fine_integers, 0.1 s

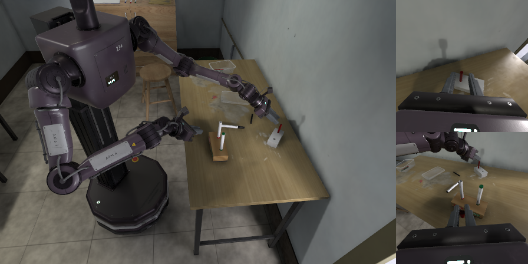R 451 83 886, 40 74 -54, 88 -47 0, 12. L 742 384 831, 82 7 -57, 9 -100 0, 31. Base. Camera 748 -595 1614, -29 65 -71, 90 43 3
45081,8291,88607,-20590,-12297,-11223,1211,74176,38410,83145,-27461,-1235,-14359,3067,0,0,0

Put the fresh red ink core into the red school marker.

45035,8296,88635,-20589,-12300,-11229,0,74166,38413,82976,-27438,-1206,-14374,3068,-10,-2,0
